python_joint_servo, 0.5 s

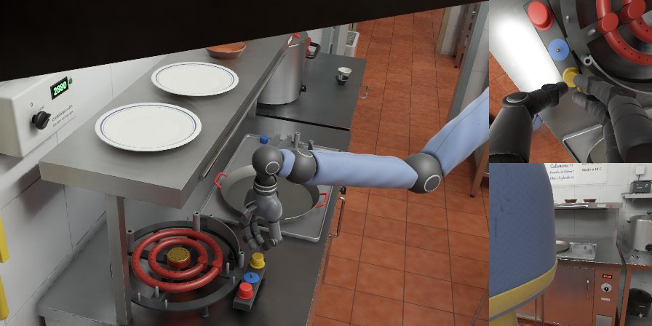R joints 43 8 7 66 3 -109 65, 976 -411 123, 0 0 -100, 20 -98 0, 6, tips 0 -15 175, 15 13 178, -15 14 177. Torso joints 938. Base. Camera 1685 512 1070, -49 -71 -51, -84 54 5
arm.servo_j([0.746, 0.136, 0.121, 1.147, 0.058, -1.898, 1.135])
arm.gripper.move(0.006)
arm.move_thumb(0.000, -0.015, 0.175)
arm.move_index(0.015, 0.013, 0.178)
arm.move_middle(-0.015, 0.014, 0.177)
torso.move(0.938)
base.move(0.000, 0.000, 0.000)

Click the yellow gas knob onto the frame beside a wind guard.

arm.servo_j([0.760, 0.140, 0.116, 1.121, 0.055, -1.897, 1.132])
arm.gripper.move(0.005)
arm.move_thumb(0.000, -0.015, 0.176)
arm.move_middle(-0.015, 0.013, 0.178)
